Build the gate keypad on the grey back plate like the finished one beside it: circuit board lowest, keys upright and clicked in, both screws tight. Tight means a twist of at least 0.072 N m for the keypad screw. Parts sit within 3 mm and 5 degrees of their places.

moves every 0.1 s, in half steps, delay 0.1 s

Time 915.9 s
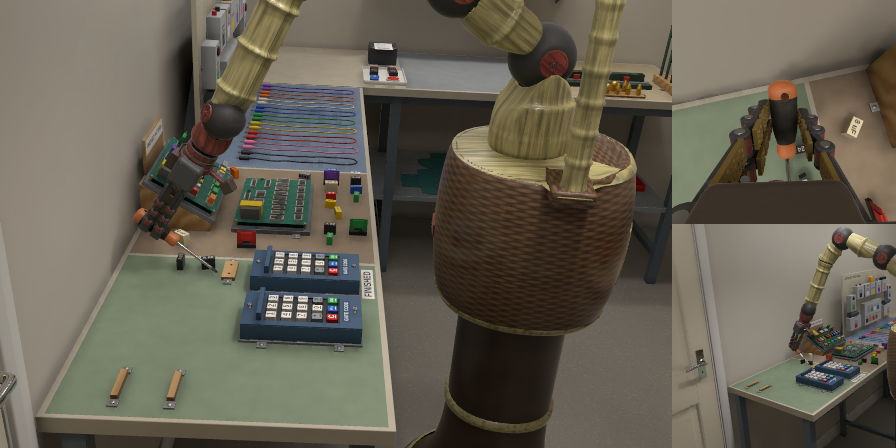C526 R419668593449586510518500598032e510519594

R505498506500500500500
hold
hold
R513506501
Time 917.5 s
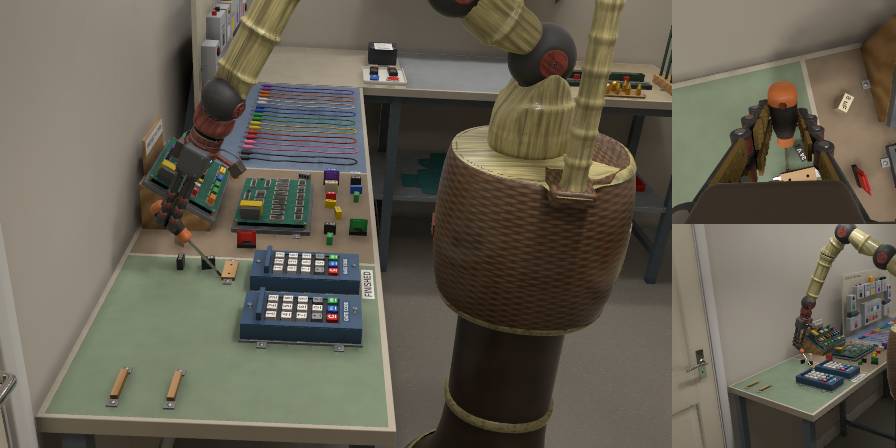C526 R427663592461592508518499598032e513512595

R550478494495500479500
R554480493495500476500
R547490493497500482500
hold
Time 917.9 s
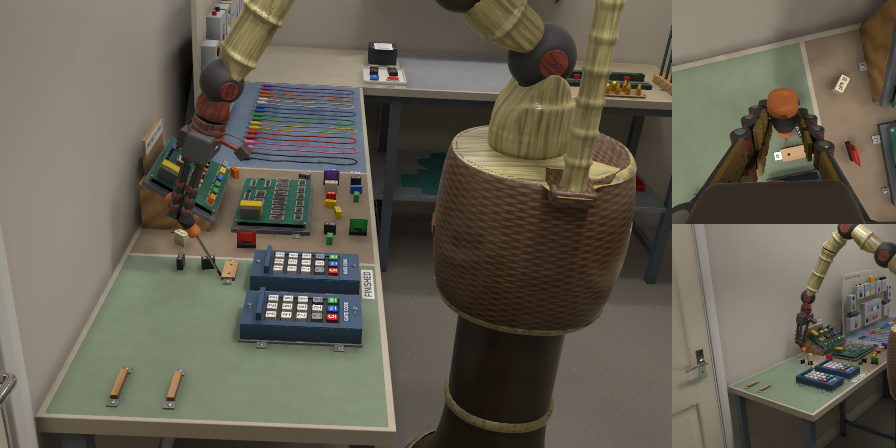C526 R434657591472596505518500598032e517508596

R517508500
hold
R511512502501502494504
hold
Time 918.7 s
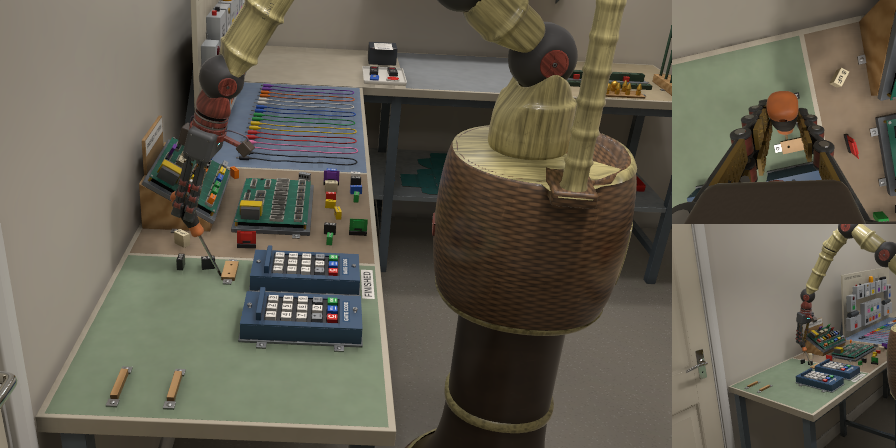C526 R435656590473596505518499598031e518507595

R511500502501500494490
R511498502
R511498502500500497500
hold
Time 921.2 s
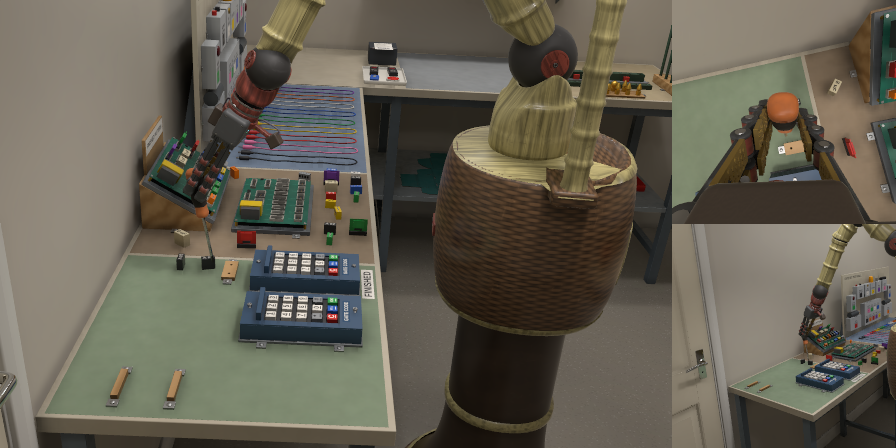C526 R442645590452588504517505598031e530495596

R519498506495498511500e496500505
R522498506495498514500e499500508
R526498509493498515500e497502510
R524496512491498514500e496502515
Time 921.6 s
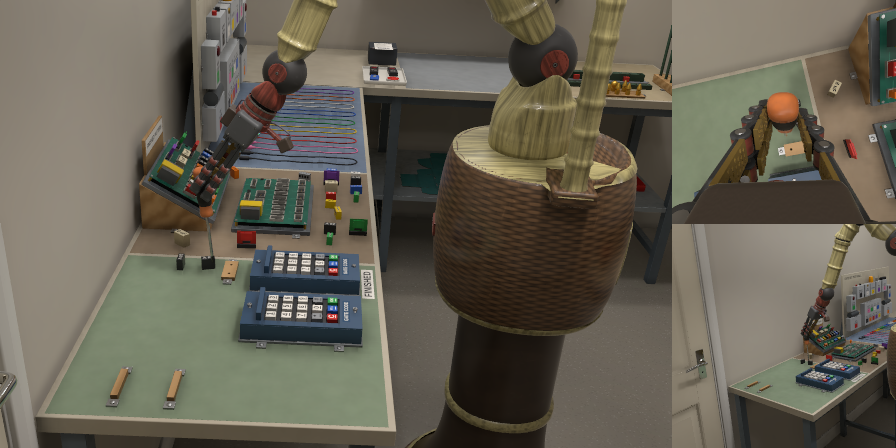C526 R446645591446584501516509598031e531494597

R522496516488496514500
R516498516490496510500
R510498507
hold
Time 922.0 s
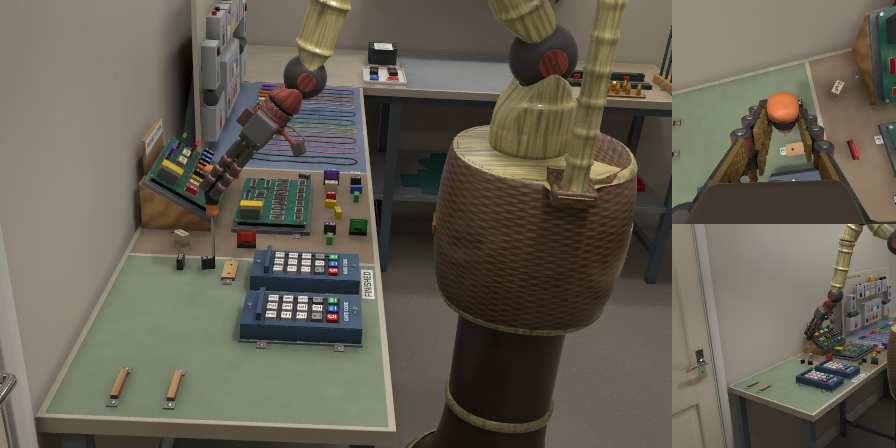C526 R449645594439579494512517598031e531493601

hold
hold
hold
R500494503
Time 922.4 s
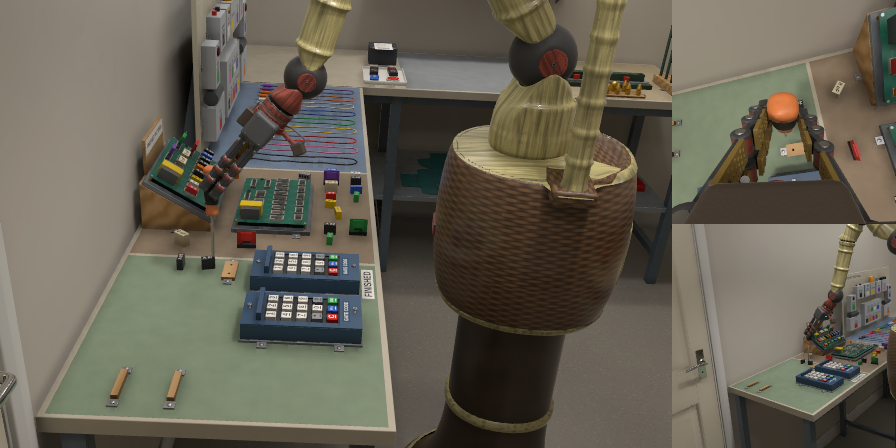C526 R449645594439579495512516598031e532493601

hold
R500494500
hold
hold
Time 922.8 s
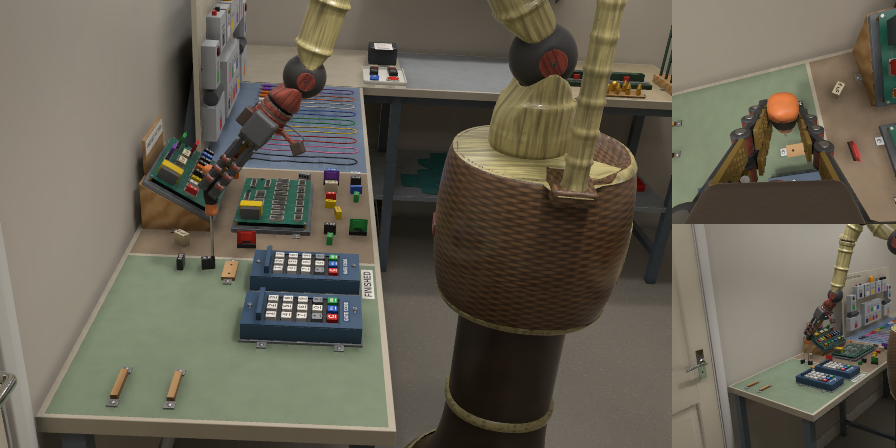C526 R449645594439579495512516598031e532493601

hold
R490496503501500492500
R474498501502500482500
R460498499501500474500
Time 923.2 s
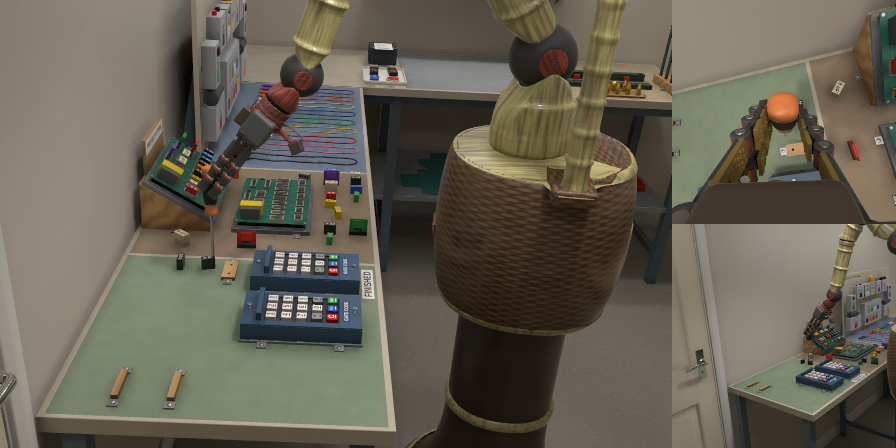C526 R447645594442581495513515598031e532493601

R458502500502500472500
R457502502503500470500
R458506500501500470500
R462514498501500470500
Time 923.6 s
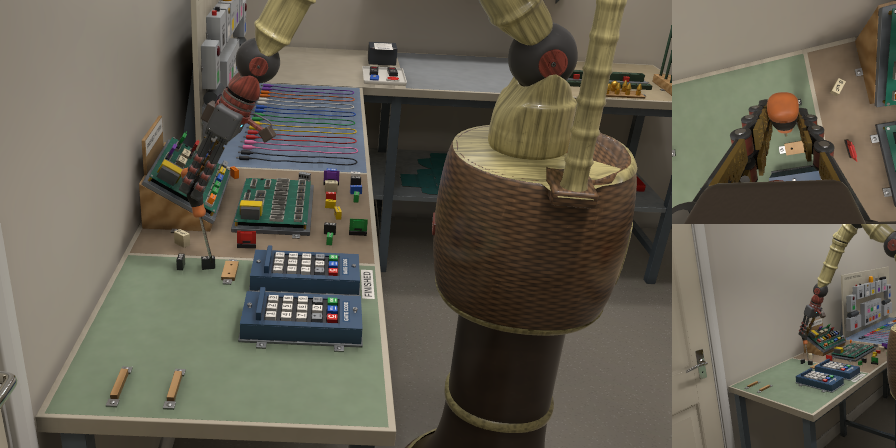C526 R438646593460592497516510598031e528496601

R463522500502500472500
R462530502502500472500
R462536502502502472500
R465538503503502473500
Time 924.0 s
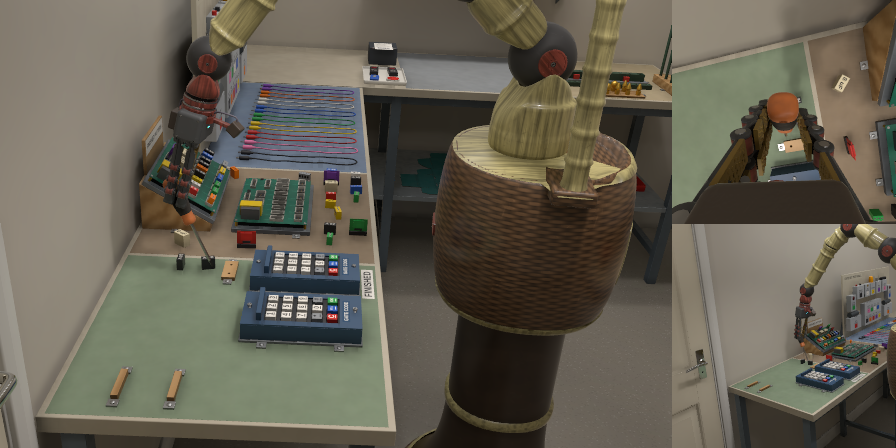C526 R430652592480598497517506598031e518506600

R470536502504500475500
R477530502502500479500
R482522503501500484500
R492510503501500492500
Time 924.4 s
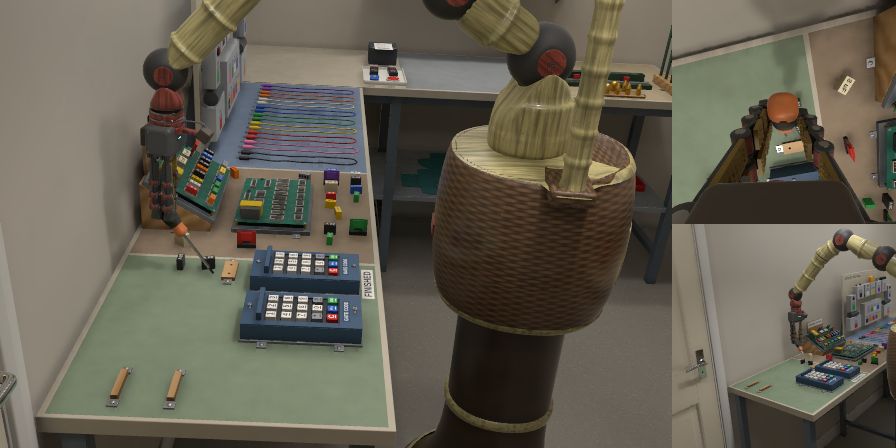C526 R424659592498600500518501598031e508521599

R500500503500500497500
R503494500
hold
hold
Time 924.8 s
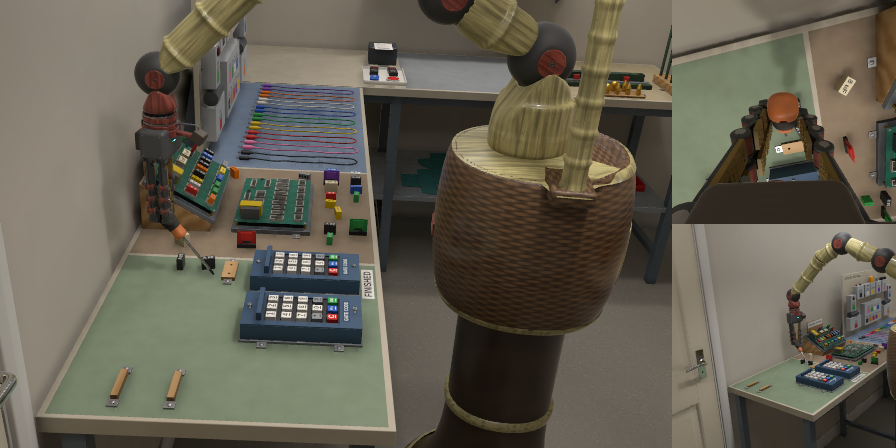C526 R423660592500600500518500598031e506525599

hold
hold
R501498502
hold
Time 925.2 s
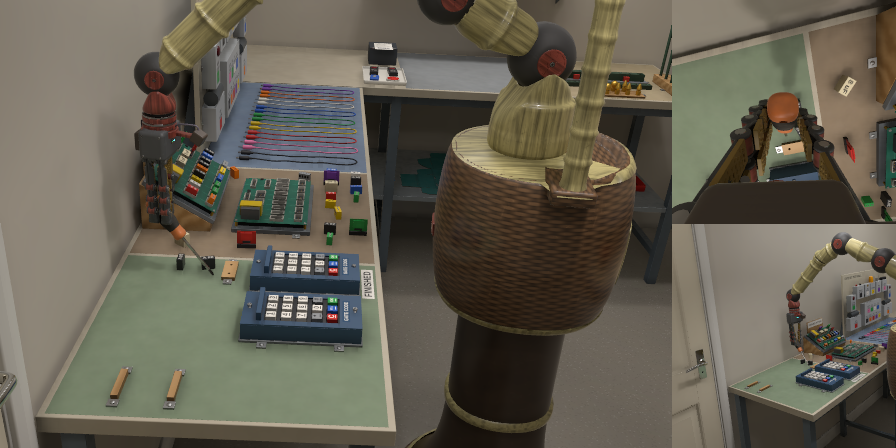C526 R423660592500600500518500598031e505525599

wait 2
R503496500499500498504
hold
R504496502
R512498503
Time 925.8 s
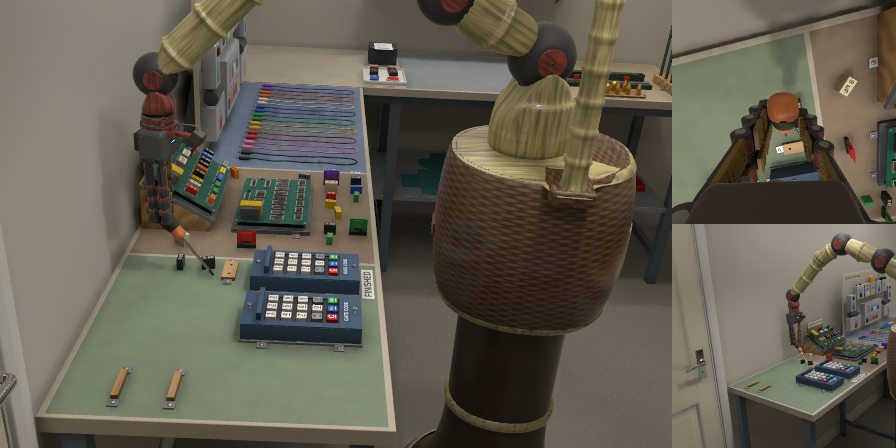C526 R422661592501600500518500598031e505526599

R521500502
R524502500
R523498498
R525494497
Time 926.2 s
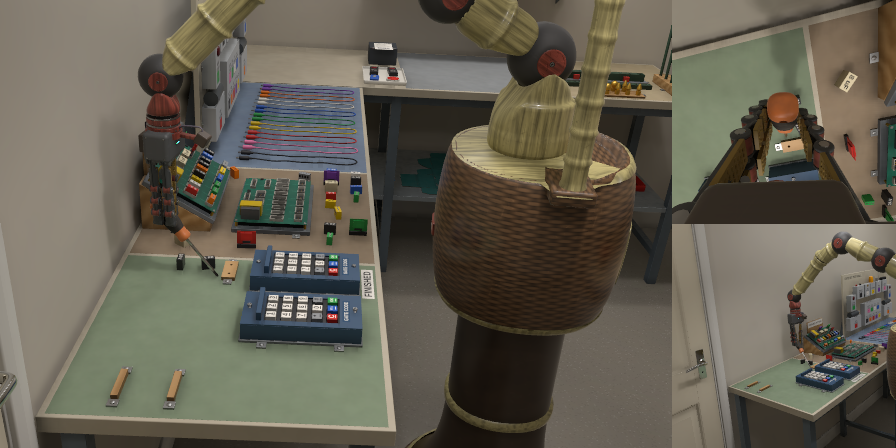C526 R425661592501600500518500598031e506524599

R528488497
R545478495
R560472491
R575472488
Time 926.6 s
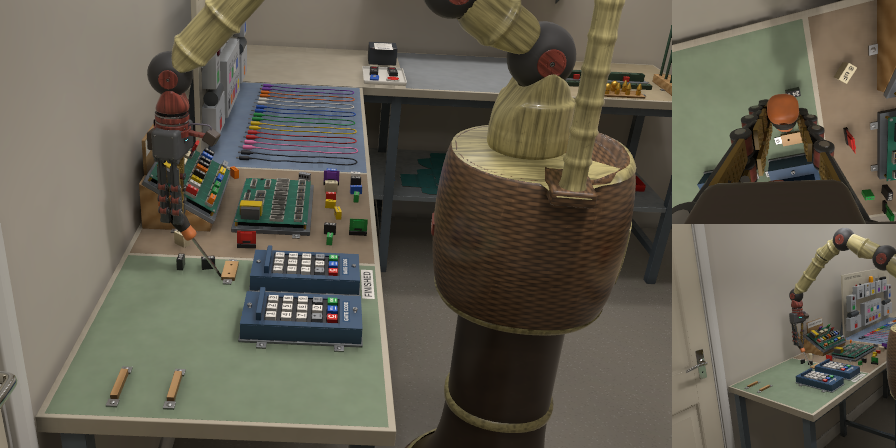C526 R430659591499600500518500598032e509519599

R578478486
R575486488
R565494490499500496490
R551500493
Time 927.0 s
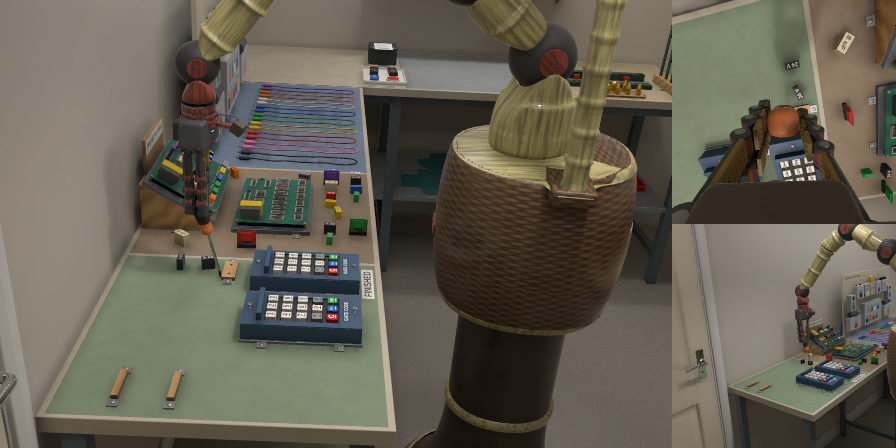C526 R443653589499600500518500598032e517508597

R538502495
R523504498
R513504501
hold
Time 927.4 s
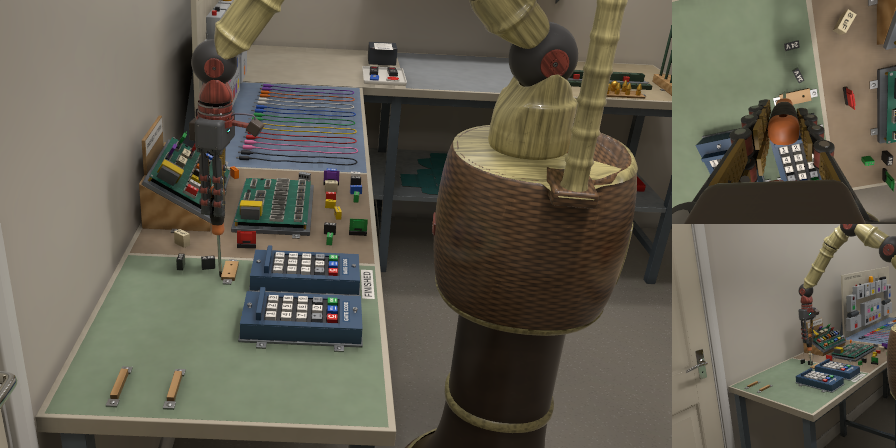C526 R450652587500600500518500598031e520504597

R507504503
hold
hold
R507482503
R504456502
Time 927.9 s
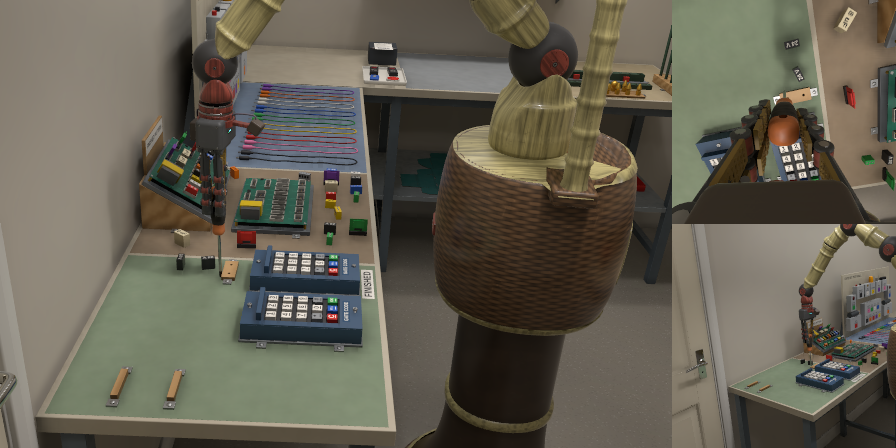C526 R450652587500600500518500598031e520504597

R501422502
R504406499500494500500
R513418481500466500500
R522444459500434497500
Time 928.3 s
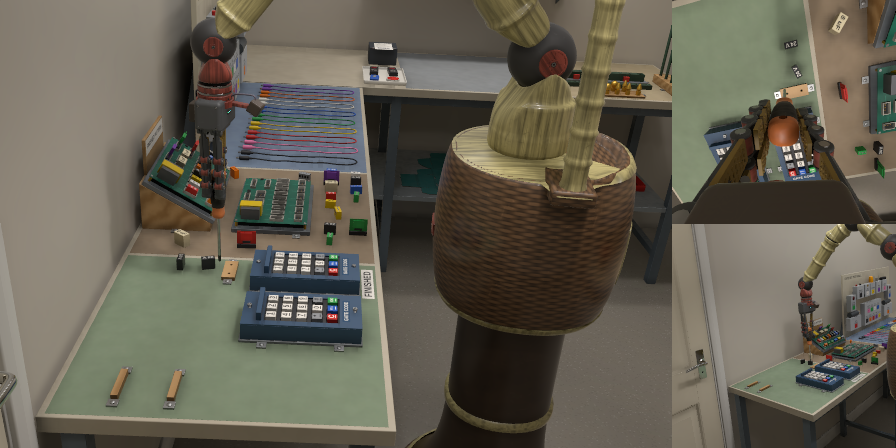C526 R451641587500600500517500598031e526498597

R530472439500408497500
R531488431500396497500
R535498428499390498500
R534498431499388498500
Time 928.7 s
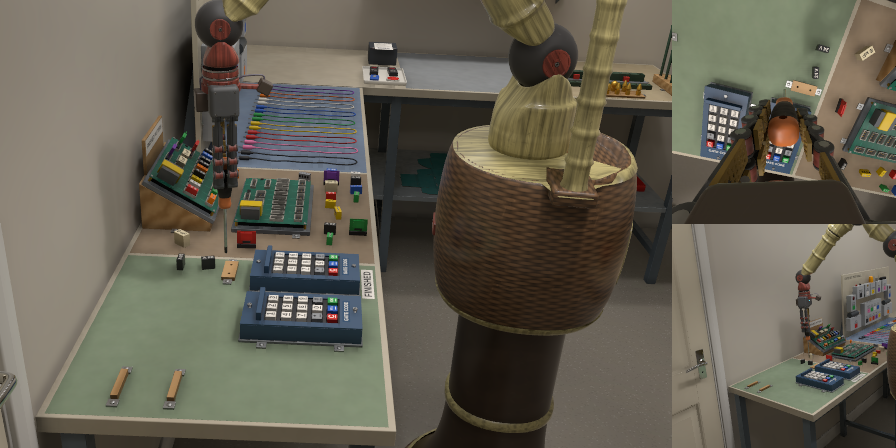C526 R456633577502600501462500593031e531493592

R535496433499388498500
R535494433499388498500
R537496432499390498500
R535496433499392498500
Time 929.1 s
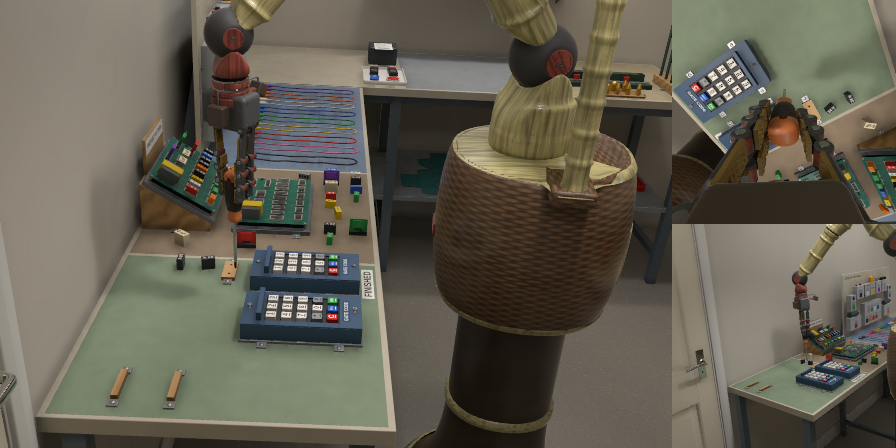C526 R462634563502600502408501540031e535492585

R532496438499400498500
R527498446497412500500
R524506458497428500500
R518516470498446501500
